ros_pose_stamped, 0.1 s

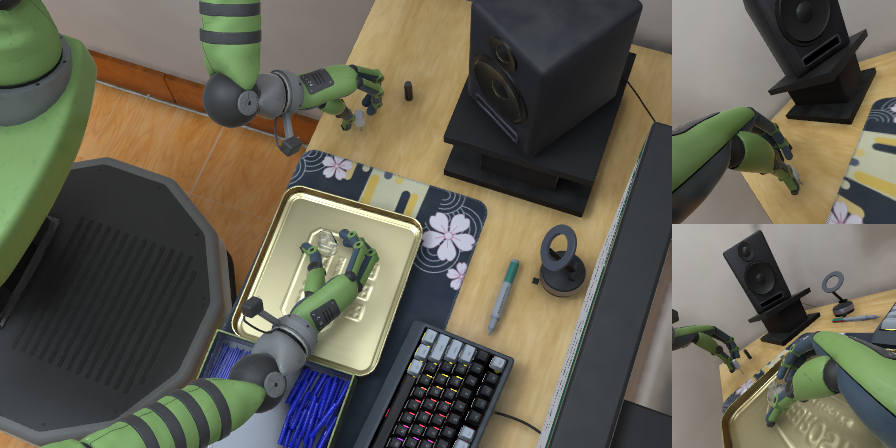R 599 101 26, -42 77 -48, 83 54 13, 46, tips 15 11 146, 23 71 144, 6 72 143. L 567 306 55, 17 22 -96, -57 -77 -28, 29, tips 15 -20 147, 23 -63 144, 6 -65 143. Camera 939 -325 1309, -24 33 -91, 92 38 -11
right_pose: {position: {x: 0.5991, y: 0.1006, z: 0.0258}, orientation: {x: -0.382, y: -0.771, z: -0.292, w: 0.417}}
right_gripper: {position: 0.0460}
right_thumb: {thumb_x: 0.0153, thumb_y: 0.0109, thumb_z: 0.1462}
right_index: {index_x: 0.0230, index_y: 0.0714, index_z: 0.1436}
right_middle: {middle_x: 0.0061, middle_y: 0.0722, middle_z: 0.1435}
left_pose: {position: {x: 0.5675, y: 0.3056, z: 0.0550}, orientation: {x: -0.941, y: 0.310, z: -0.044, w: 0.132}}
left_gripper: {position: 0.0289}
left_thumb: {thumb_x: 0.0147, thumb_y: -0.0200, thumb_z: 0.1468}
left_index: {index_x: 0.0228, index_y: -0.0629, index_z: 0.1435}
left_middle: {middle_x: 0.0059, middle_y: -0.0650, middle_z: 0.1432}

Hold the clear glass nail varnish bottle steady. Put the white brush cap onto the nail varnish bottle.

right_pose: {position: {x: 0.5956, y: 0.1045, z: 0.0227}, orientation: {x: -0.382, y: -0.771, z: -0.293, w: 0.417}}
right_gripper: {position: 0.0419}
right_thumb: {thumb_x: 0.0153, thumb_y: 0.0143, thumb_z: 0.1469}
right_index: {index_x: 0.0230, index_y: 0.0686, index_z: 0.1435}
right_middle: {middle_x: 0.0061, middle_y: 0.0712, middle_z: 0.1435}
left_pose: {position: {x: 0.5676, y: 0.3058, z: 0.0489}, orientation: {x: -0.940, y: 0.310, z: -0.045, w: 0.132}}
left_gripper: {position: 0.0284}
left_thumb: {thumb_x: 0.0153, thumb_y: -0.0188, thumb_z: 0.1468}
left_index: {index_x: 0.0228, index_y: -0.0626, index_z: 0.1440}
left_middle: {middle_x: 0.0059, middle_y: -0.0643, middle_z: 0.1442}
